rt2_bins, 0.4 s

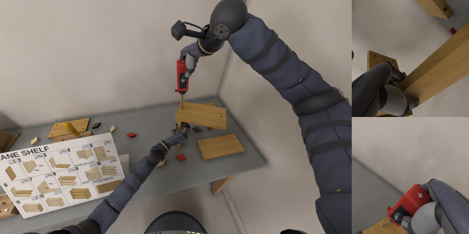R 553 -35 437, 4 12 -99, 93 35 8, 32, tips 31 28 122, 20 77 125, 4 73 124, -12 63 120, -28 71 109. L 548 -30 174, 97 -15 21, 16 99 -5, 11, tips 17 -33 125, 20 -59 126, 5 -60 125, -12 -60 122, -26 -59 109. Base. Head 0 47. Camera 126 -1 674, 68 0 -73, 0 -100 0

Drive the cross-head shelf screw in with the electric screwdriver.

0 128 127 124 128 128 128 211 128 128 128 128 128 128 128 128 128 128 128 128 128 128 128 128 128 128 128 128 128 255 128 126 126 128 131 126 128 128 128 129 129 127 127 127 129 128 128 128 128 128
